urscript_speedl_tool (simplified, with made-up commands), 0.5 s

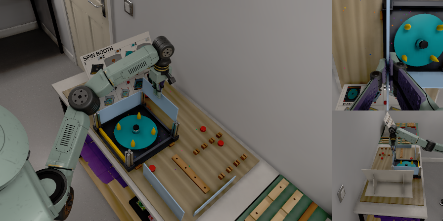R 41 803 836, 0 100 0, -76 0 -65, 3. Base. Camera 1023, 7 74 67, 100 -9 0

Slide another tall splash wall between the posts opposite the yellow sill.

speedl(in_tool([0.000, -0.001, 0.020, 0.00, 0.00, 0.00]), a=5)
rq_move(255)
set_base([0.000, 0.000, 0.000])
